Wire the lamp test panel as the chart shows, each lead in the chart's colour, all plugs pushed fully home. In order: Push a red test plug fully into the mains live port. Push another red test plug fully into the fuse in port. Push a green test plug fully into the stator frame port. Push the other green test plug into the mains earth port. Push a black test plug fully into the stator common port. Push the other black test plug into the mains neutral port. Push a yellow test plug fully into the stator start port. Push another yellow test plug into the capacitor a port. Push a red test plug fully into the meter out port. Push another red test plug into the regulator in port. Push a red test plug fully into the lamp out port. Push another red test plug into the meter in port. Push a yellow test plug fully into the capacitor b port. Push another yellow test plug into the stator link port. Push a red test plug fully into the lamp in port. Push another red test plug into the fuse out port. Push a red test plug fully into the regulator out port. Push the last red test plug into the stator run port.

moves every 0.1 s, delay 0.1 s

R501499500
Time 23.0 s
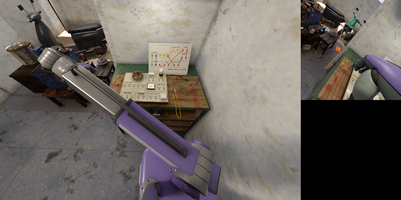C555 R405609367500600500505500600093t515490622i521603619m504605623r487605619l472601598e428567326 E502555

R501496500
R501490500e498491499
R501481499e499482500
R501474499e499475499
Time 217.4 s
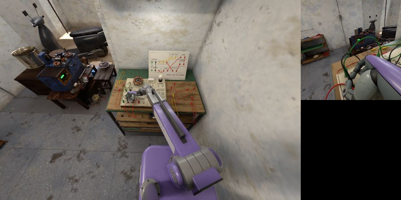C555 R450686379450567446426500568000t522536605i520555602m507532570r492528565l483531557e506649366 E502555

R501497498t499520487r500500498
R501497498t499514490i502490493m500500503r499501502l500500502
Rt498504495i500500499m500501507r499501506l500500508
Rt498496499i499508502m499501512r499502512l500500510
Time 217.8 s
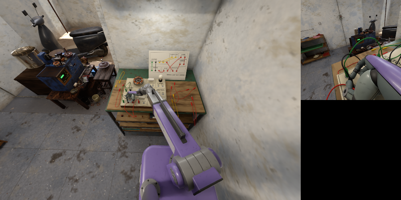C555 R451686378450567445426500568000t520536605i520556603m507532572r492529566l483531558e506648365 E502555

Rt497494500i498509502m499503513l500501510
Rt498493502i499508502r500502506
Rt498495500i499504501m500503505l500502504
R501499500i500501500l500501502
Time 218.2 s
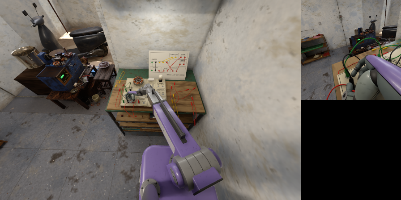C555 R451686378450567445426500567005t517530605i518565605m506535586r491531577l482532569e506648365 E502555

Rt500499499i500501500l500501502
R502498501l500500501
R504496503t501500499
R508491507
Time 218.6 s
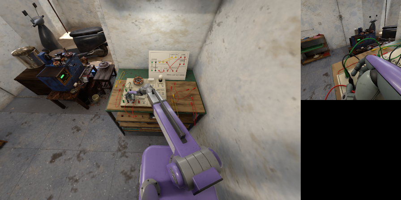C555 R451685378450567445426500567007t517529604i518566605m506536587r492532578l482532570e506648366 E502555

R513487512
R520484517t500501500
R525485519
R519490513
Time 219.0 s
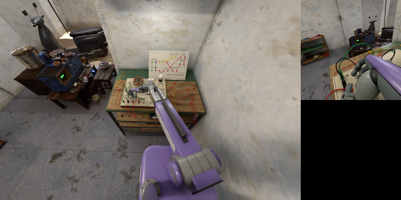C555 R455681382450567445426500568007t518529604i518566605m506537587r492532578l482532570e510645369 E502555

Rt499500500
R501499500
hold
hold
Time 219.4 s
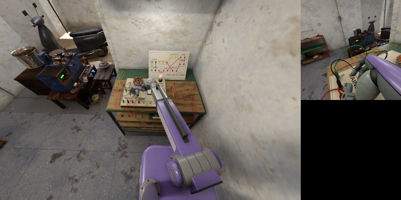C555 R460679386450567445426500568007t518530604i518566605m506537587r492532578l482532570e514643373 E502555

hold
hold
R489505490
R479511481t500501500i500498500
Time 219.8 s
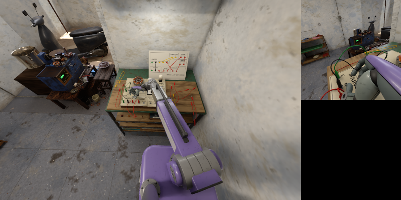C555 R460679386450567445426500567007t518530604i518566605m506537587r492532578l482532570e514643373 E502555

R478514479t500502499i500498499
R487511484t500505498i500495498m500499497r500499497l501500498
R492508490t500501500i500499500m500499500r500499500l500500501
R493507492t501503500i501497499m500499499r500499498l501500500
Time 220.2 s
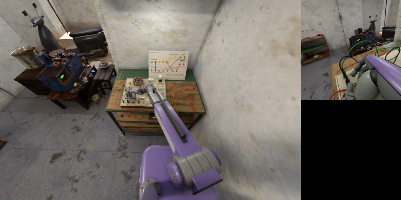C555 R452684379450567445426500567002t517532602i518563604m506536585r492531577l482532569e507647367 E502555

R495505494t501499502i500502501m500501502r500500501l500500502
Rm500501501
Rt499498503i499502501
hold
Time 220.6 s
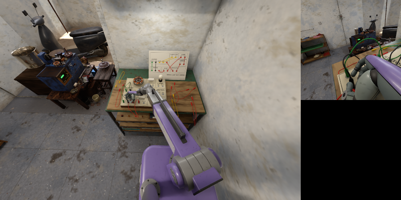C555 R450685378450567445426500567004t518531603i518564605m506536587r492531578l482532570e506648366 E502555

hold
Rt500500499
Rt500500499
hold
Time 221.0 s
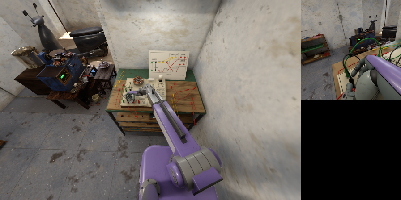C555 R451685378450567445426500567005t517531604i518565605m506536587r492531578l482532571e506648365 E502555

hold
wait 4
R500499500t500501500i500498500
Rt500505500i501495499
hold
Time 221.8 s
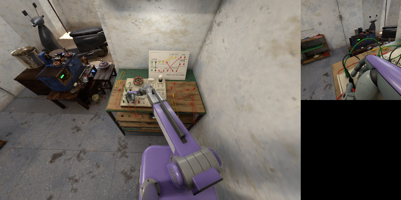C555 R451685378450567445426500567004t518531604i518564605m506536587r492531578l482532571e506648365 E502555

Ri501495499
Rt500502500i500495499
Rt500502500i500496499
Rt501500500i500499500
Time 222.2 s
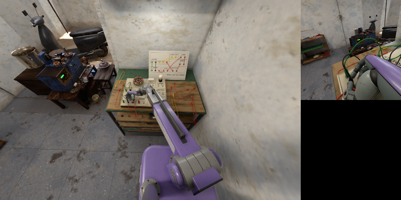C555 R451685378450567445426500568000t517535604i519558604m506536587r492531578l482532571e506648365 E502555

Rt501506496i502493496m500499498r500500497l501500499
Rt502514492i503487491m500498496r500499496l501499497
Rt502519488i504483487m500498496r500499496l502499496
Rm500498496r500499496l502499496
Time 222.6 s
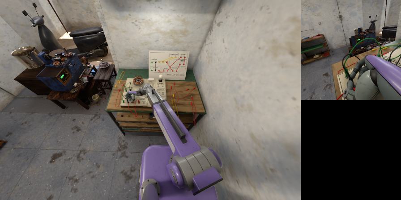C555 R451685378450567445426500568000t518536604i520556603m506535584r492531576l482531568e506648365 E502555

Rt502519487m500498496r500499496l502500496
Ri504484487m500498496r500499496l501499496
Rt501520486m500499496r500499496l501499496
Rm500499496r500499496l501499496
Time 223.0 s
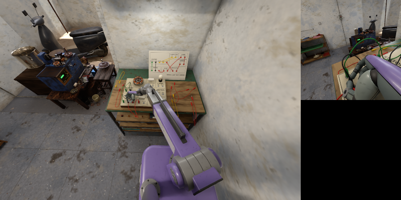C555 R451685378450567445426500567000t519536605i519555603m507533579r492529572l483530563e506648365 E502555

Rm500499496r500499496l501500497
Ri504483487m500499496r500499496
R501500499m500499496r500499496l500501499
R501501499
Rm500500497r500500497l500501499
R501502500
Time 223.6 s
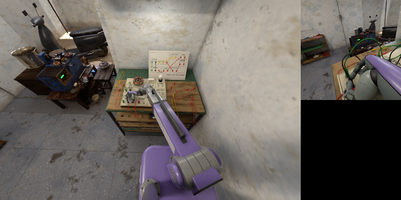C555 R451685378450567445426500568000t519536606i519555603m507531573r492528567l484530558e506648365 E502555

R501503500
Rm500501498r500501498
R501503499
R501504499
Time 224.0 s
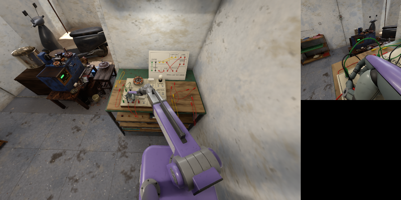C555 R451686378450567445426500568000t520536606i520555603m507532571r492528565l483531557e506649366 E502555

hold
R500504499
R500505499
R500506499
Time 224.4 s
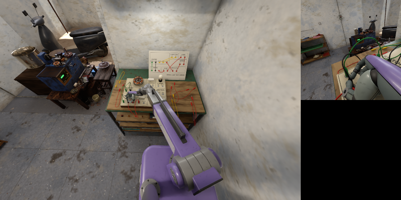C555 R451686378450567445426500568000t520536606i520555603m507532569r492529565l483531557e506649366 E502555

R501506499
R501506499
R500506499
hold
R499506498
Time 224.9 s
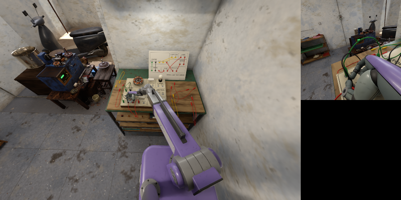C555 R451687379450567445426500568000t521536606i520555602m507532569r492529565l483531557e506649366 E502555

hold
R501506500
hold
R501505499
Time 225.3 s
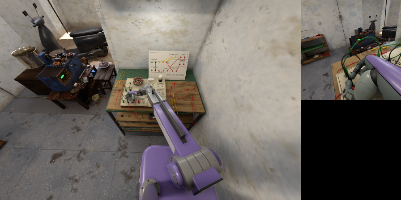C555 R451687379450567445426500568000t522536606i520555602m507532569r492529565l483531557e506649366 E502555

R500505498
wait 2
R500502498
R500499498
R500497498
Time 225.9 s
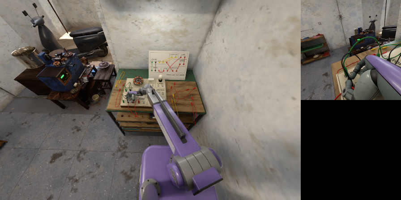C555 R451687379450567445426500568000t522536606i520555602m507532569r492529565l483531557e506649366 E502555

R500496499t500520486i504485488r499500498
R501496499t499515489i503490492m500500503r499500502l500500502
Rt498504495i500501499m500502511r499501506l500501508
Rt498497499i499509502m500503511r500500508l499501512
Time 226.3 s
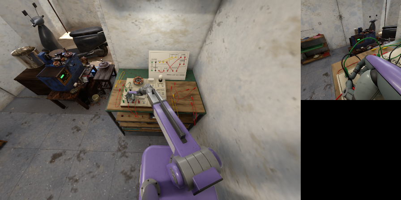C555 R451686378450567445426500568000t520536606i519555603m507532571r492529566l483531558e506649366 E502555

Rt497494498i498510502m499503513r499502510
Rt498493500i499509502
Rt499496500i499503501r500501503
Rt500499500m500501502r500501501l501501502
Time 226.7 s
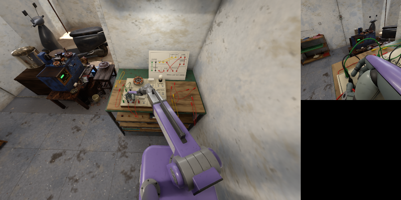C555 R451685378450567445426500568004t517531604i518565605m506535585r491530577l482531569e506648366 E502555

Ri500501500
R502498501i500501500
R504496503
R508491507
R513487512
R520485517
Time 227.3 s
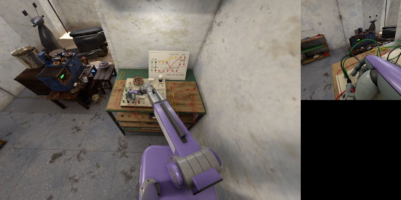C555 R452685379450567445426500567006t517530604i518566605m506536587r491531578l482532570e507647367 E502555

R524485519t500499500
R519490513
hold
R501499500
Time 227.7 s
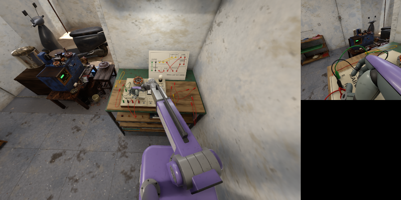C555 R459679386450567445426500568007t518530604i518566605m506536587r491531578l482532570e514643373 E502555

hold
hold
hold
hold
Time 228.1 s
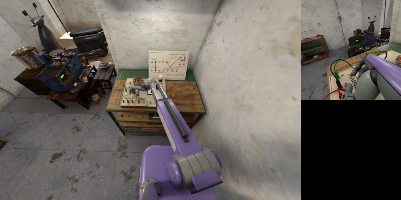C555 R460679386450567445426500567007t518529604i518566605m506536587r491531578l482532570e514643373 E502555

R501499498
hold
R500499499
hold
